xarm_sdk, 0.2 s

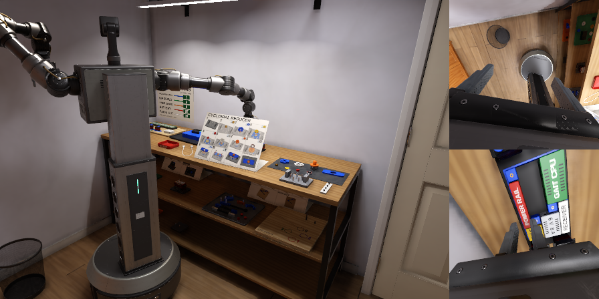R -38 -829 73, 0 -1 -100, -29 96 -1, 23. L 395 285 438, 0 0 -100, 0 -100 0, 110. Base. Camera -1528 410 639, 77 -54 -32, -57 -82 2
right.set_servo_cartesian([-38.5, -828.7, 73.2, -179.6, -0.1, -162.9])
right.set_gripper_position(179)
left.set_servo_cartesian([394.9, 285.4, 437.6, -180.0, 0.0, 0.0])
left.set_gripper_position(850)
base.move(0.0, 0.0, 0.0)

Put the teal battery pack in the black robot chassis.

right.set_servo_cartesian([25.3, -815.4, 84.0, -179.7, -0.1, -173.9])
right.set_gripper_position(488)
left.set_servo_cartesian([395.7, 285.1, 437.5, -180.0, 0.0, 0.0])
